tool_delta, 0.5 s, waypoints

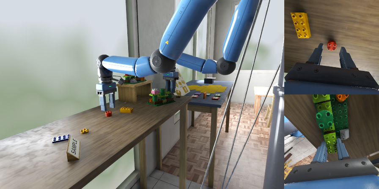R 176 217 1093, 0 100 0, -59 0 81, 31. L -182 240 844, 0 100 -1, -54 0 -84, 50. Base. Camera 1198, -1 21 98, 100 4 0

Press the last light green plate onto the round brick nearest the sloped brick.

R504500508500500500469 L500500500 B500500500
